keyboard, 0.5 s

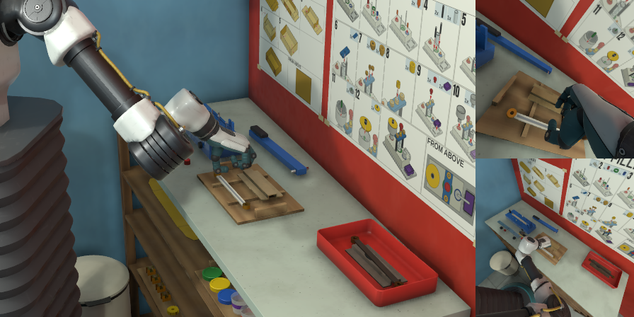R -7 802 1656, 7 100 4, 97 -8 25, 14, tips 18 26 106, 17 68 108, 6 44 74, -10 40 66, -22 40 59. Base. Camera 859, 0 42 91, 100 0 0

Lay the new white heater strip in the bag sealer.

> s2 B 12 7 -0.1
